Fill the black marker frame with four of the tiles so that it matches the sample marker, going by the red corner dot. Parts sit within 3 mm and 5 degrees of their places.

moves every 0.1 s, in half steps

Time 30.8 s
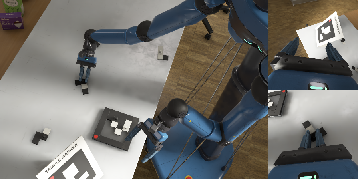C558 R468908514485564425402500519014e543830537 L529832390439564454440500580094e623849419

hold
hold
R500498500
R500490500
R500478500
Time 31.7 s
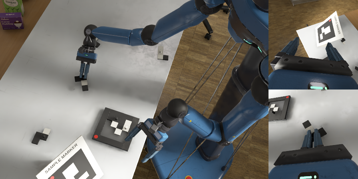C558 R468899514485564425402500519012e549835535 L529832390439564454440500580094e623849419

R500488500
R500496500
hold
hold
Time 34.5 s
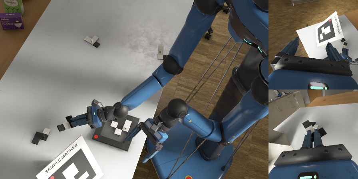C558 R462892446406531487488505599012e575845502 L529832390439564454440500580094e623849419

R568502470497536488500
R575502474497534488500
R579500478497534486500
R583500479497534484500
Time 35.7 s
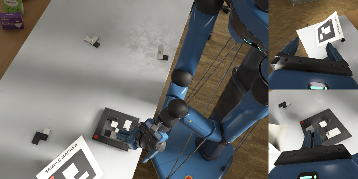C558 R516896436436561546559501581012e582840482 L529832390439564454440500580094e623849419

R510524503498516492500
R504530504498508496500
R500524502
R500516502
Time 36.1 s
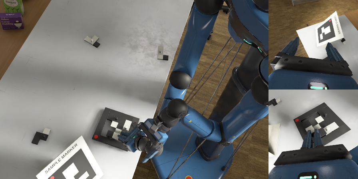C558 R518902437442564550565500576012e580838478 L529833390439564454440500580094e623849419

hold
hold
hold
R500500500
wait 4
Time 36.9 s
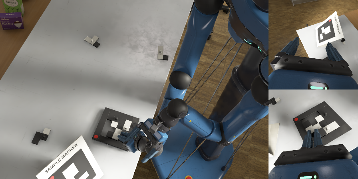C558 R518903437442564550565500576012e579838477 L529832390439564454440500580094e623849419

R500500498500502500500
R500504498
R500508500
R500510500
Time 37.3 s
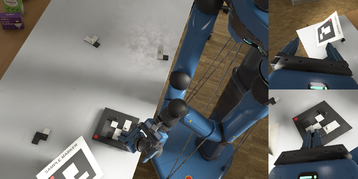C558 R518904437442564551566500575012e579837476 L529832390439564454440500580094e623849419

R500508500
R500508500
R500506500
hold
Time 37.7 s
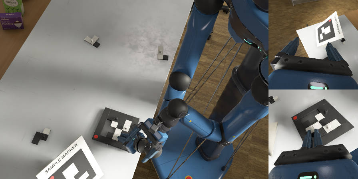C558 R518906437442564551566500575012e578836475 L529832390439564454440500580094e623849419

hold
R500500500500500500510
hold
R502500502
hold
R500500500
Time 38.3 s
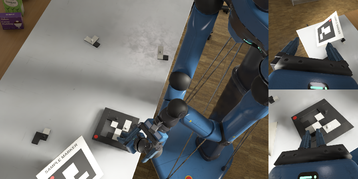C558 R518906437442564551566500575022e579836476 L529832390439564454440500580094e623849419

hold
hold
hold
R504488498
R510478493
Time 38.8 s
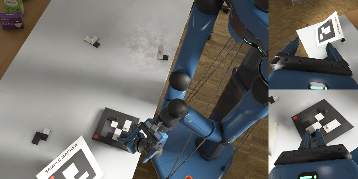C558 R518905437442564551566500575022e579837476 L529832390439564454440500580094e623849419

R513468487500496502500
R510462491500490504519
R489468517502484506500
R465480546503478510500
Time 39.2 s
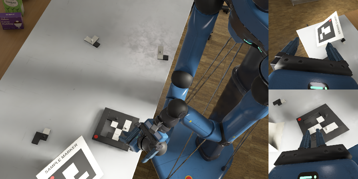C558 R519898436437562547560501580022e582840481 L529833390439564454440500580094e623849419

R450490569503478512500
R444494581505480512500
R443496585505482514500
R445498585505484514500
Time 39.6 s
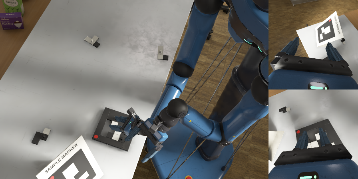C558 R507896453426556537547504588041e586847500 L529832390439564454440500580094e623849419

R447500585507484514500
R447500585507484514500
R449500587505484514500
R449500589505482514500
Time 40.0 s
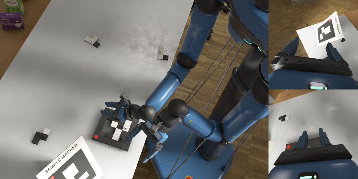C558 R495896472417547530536504593041e592850515 L529832390439564454440500580094e623849419

R449500589505482514500
R451500589505484516500
R453498587505486516500
R455498589505486514500
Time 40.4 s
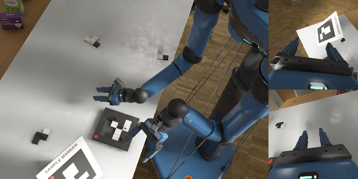C558 R484896491409537521524503597041e600850522 L529832390439564454440500580094e623849419

R457498591505484512500
R461500592505484512500
R465498594503486510500
R471498594502486508500
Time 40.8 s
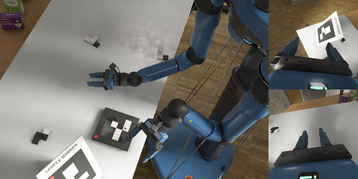C558 R475895511405528511512502599041e604849521 L529832390439564454440500580094e623849419

R475500596504484504500
R481502597504482500500
R490498599504482496500
R496502598504482492500
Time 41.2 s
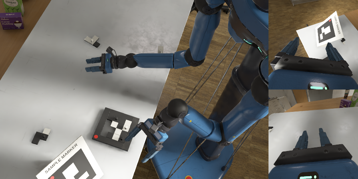C558 R472895530404527500500500600041e601850519 L529832390439564454440500580094e623849419

R502506598503482488500
R506504598505482486500
R511502596505484484500
R513500595505484482500
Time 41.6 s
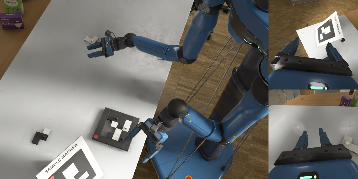C558 R473896554408538487484497599041e592850522 L529832390439564454440500580094e623849419

R516498597505482480500
R515498595505480478500
R515498589505480476500
R512498577507480476500
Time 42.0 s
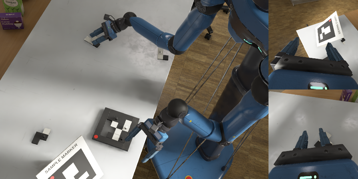C558 R477896575418552476470497595041e580847535 L529832390439564454440500580094e623849419

R507500554505480478500
R504504532503480482500
R501506512501484488500
R498506498502490492500
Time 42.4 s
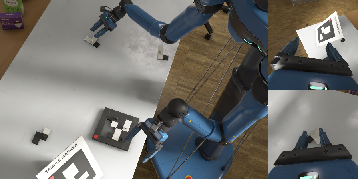C558 R478897583430563466456500590041e572842546 L529832390439564454440500580094e623849419

hold
hold
hold
hold
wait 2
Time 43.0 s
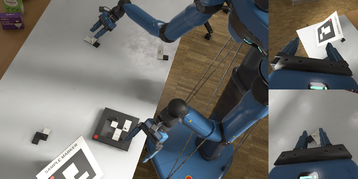C558 R477897583432564465455500589041e571842546 L529832390439564454440500580094e623849419

hold
hold
R498508498
R496518496500500500495
R492528494
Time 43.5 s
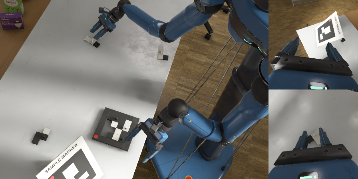C558 R477899582432564465455500589041e570842547 L529832390439564454440500580094e623849419

R488534495500502500491
R486534495
R488528495500500500497
R492520496500500500500
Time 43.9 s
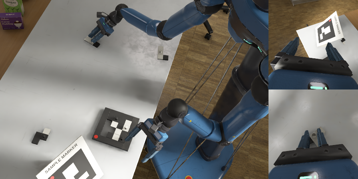C558 R474907581432564465455500589028e567840549 L529832390439564454440500580094e623849419

R494512498
hold
hold
R500500500500500500472
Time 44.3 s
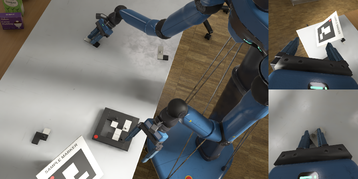C558 R473908581432564466455500589028e566839549 L529832390439564454440500580094e623849419

hold
hold
hold
R502498500
R502490500
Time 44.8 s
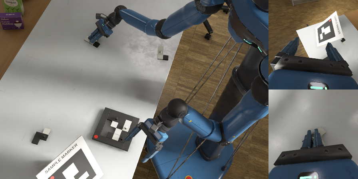C558 R473908581432564466455500589012e566839549 L529832390439564454440500580094e623849419

R500480500
R500464500
R500454498
R500460500
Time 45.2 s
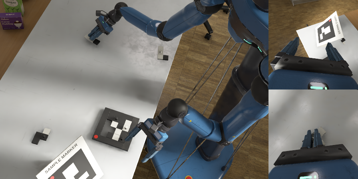C558 R473901581432564466455500589012e568841547 L529832390439564454440500580094e623849419

R500474500
R500486500
hold
hold
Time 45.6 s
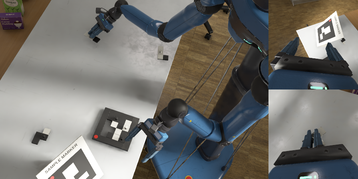C558 R473898581432564466455500589012e569841546 L529832390439564454440500580094e623849419

R494498494500502502500
R487494487500502504500
R479492475498504508500
R468488466499508510500
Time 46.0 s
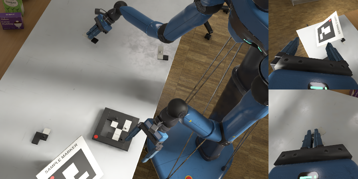C558 R470897578429562467457499590012e569842545 L529832390439564454440500580094e623849419

R457484450497510514500
R446480439495512520500
R440480427495514522500
R437480417493516524500
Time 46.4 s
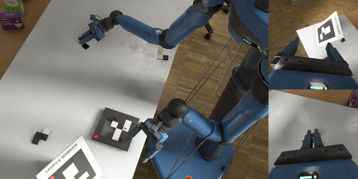C558 R459893565419551472465497594012e571844537 L529832390439564454440500580094e623849419

R441482409491520527500
R445484407491522525500
R455488404491522523500
R464490400493522520500
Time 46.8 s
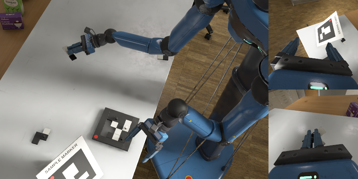C558 R446890545408534483481498598012e573846528 L529832390439564454440500580094e623849419

R476492397493524516500
R484492397493526514500
R494494398493528510500
R504496398492528506500
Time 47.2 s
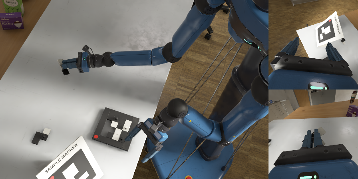C558 R443888522403523500501502600012e575847520 L529832390439564454440500580094e623849419

R516498399494528502500
R527500402494528498500
R535502404494526492500
R543504405493526490500
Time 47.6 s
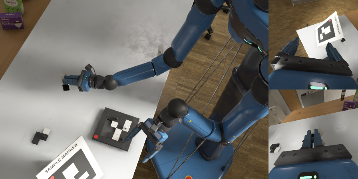C558 R448889500405525519521507597012e575847513 L529832390439564454440500580094e623849419

R551504409493526488500
R559506413493526486500
R563506418491524484500
R568504420491524484500
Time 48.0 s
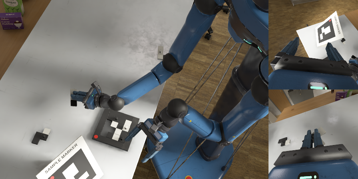C558 R461890480413536535540509591012e574846504 L529832390439564454440500580094e623849419

R574506424493522482500
R580508427493522482500
R582510431493522482500
R584510435493520482500
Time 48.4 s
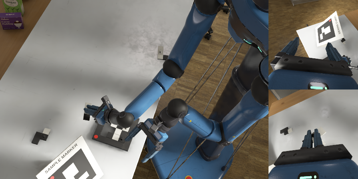C558 R479892463425549546556507583012e574843494 L529832390439564454440500580094e623849419

R587512439493522480500
R585516447493524480500
R564520464493524482500
R537522482493524484500
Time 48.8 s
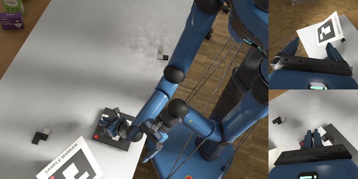C558 R496896452441560554569503572012e573840485 L529832390439564454440500580094e623849419

R516526495495518488500
R504530506498510494500
R500526506
R500516502
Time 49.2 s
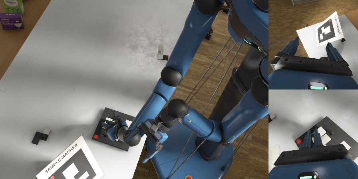C558 R499901452450564558575500566012e570837480 L529833390439564454440500580094e623849419

R500506500
hold
hold
hold
hold
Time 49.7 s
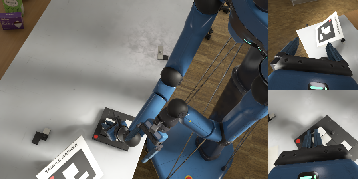C558 R499903452450565557575500566012e570836480 L529832390439564454440500580094e623849419

R500502500
hold
R500504498
R500506498
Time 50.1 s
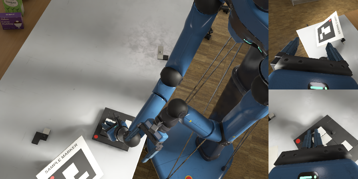C558 R499904451450564558575500566012e569836480 L529832390439564454440500580094e623849419

R500508500
R500510500
R500510502
R500512502
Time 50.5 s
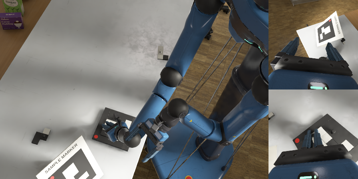C558 R499905452449564557575500566012e569835479 L529832390439564454440500580094e623849419

hold
hold
hold
hold
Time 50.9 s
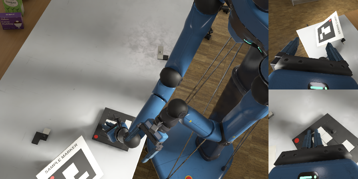C558 R499906451450564558575500566012e569835478 L529832390439564454440500580094e623849419

R498500500500500500510
R500500502
hold
hold
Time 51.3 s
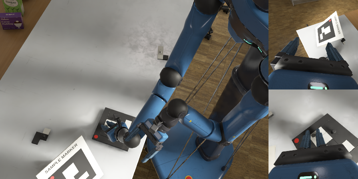C558 R499906452450564558575500566022e569835478 L529832390439564454440500580094e623849419

hold
hold
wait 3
R502490496
R506478492
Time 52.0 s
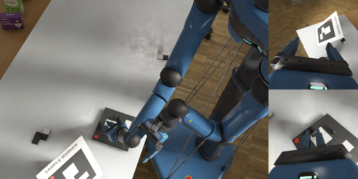C558 R499905451450564558575500566022e569835479 L529832390439564454440500580094e623849419

R513460485
R519442481500500500540
R521426475500500502540
R520418471500500500540
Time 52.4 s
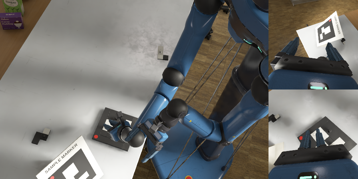C558 R502893447449564557575500566022e572837480 L529832390439564454440500580094e623849419

R520418473500500500540
R519430477500498500540
R515450485502500500527
R512470493502502500500
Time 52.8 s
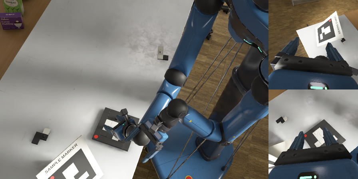C558 R507878442449565557575500567070e574837479 L529832390439564454440500580094e623849419

R506486498
hold
hold
hold
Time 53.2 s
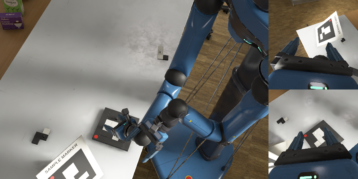C558 R507877442449564557575500566070e574837479 L529832390439564454440500580094e623849419

hold
hold
hold
hold
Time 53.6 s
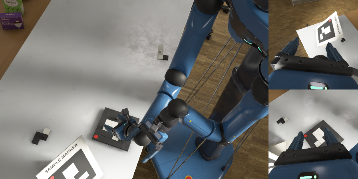C558 R507877442449564557575500566070e574837479 L529832390439564454440500580094e623849419

hold
hold
hold
hold
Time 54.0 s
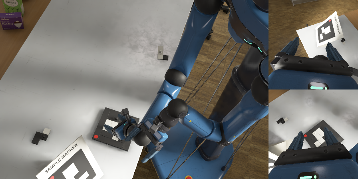C558 R507877442449564557575500566070e574837479 L529832390439564454440500580094e623849419

done
